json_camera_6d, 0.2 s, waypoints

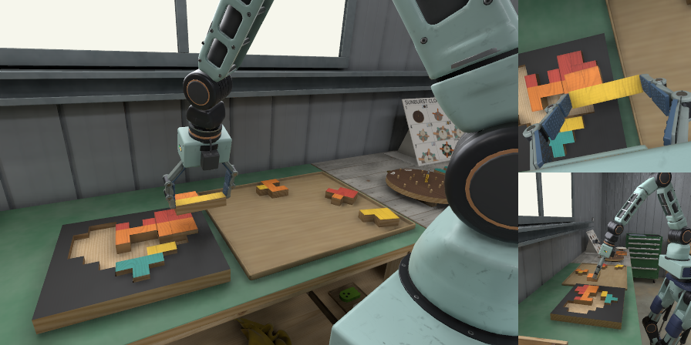R -138 59 702, -18 75 64, 90 -15 42, 118. Camera 438, 3 -93 -37
{"arm": {"position": [-0.138, 0.059, 0.702], "rotation": [-0.408, -0.646, 0.645, 0.896, -0.147, 0.419], "gripper": 0.118}}

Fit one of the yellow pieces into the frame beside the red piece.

{"arm": {"position": [-0.209, 0.097, 0.646], "rotation": [-0.427, -0.643, 0.636, 0.885, -0.151, 0.441], "gripper": 0.109}}
